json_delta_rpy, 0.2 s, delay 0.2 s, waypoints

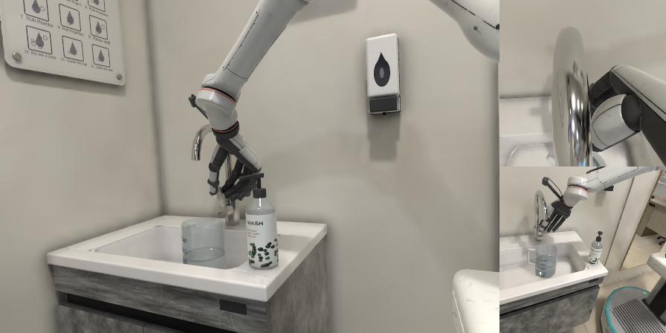R 708 -412 235, 52 -6 -85, -35 -92 -15, 20, tips 20 46 176, 30 89 178, 6 86 177, -18 88 173, -39 90 155. Camera 225 355 350, 45 -89 -6, -89 -45 -6

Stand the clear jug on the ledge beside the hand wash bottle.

{"arm": {"position": {"x": -24.1, "y": 12.1, "z": 7.0}, "grip": 0.39, "thumb": {"thumb_x": 0.6, "thumb_y": -18.6, "thumb_z": 0.0}, "index": {"index_x": 0.6, "index_y": 17.4, "index_z": 0.0}, "middle": {"middle_x": 0.0, "middle_y": 18.8, "middle_z": 0.4}, "ring": {"ring_x": 0.0, "ring_y": 15.4, "ring_z": 0.0}, "little": {"little_x": 0.0, "little_y": 17.4, "little_z": 0.0}}}
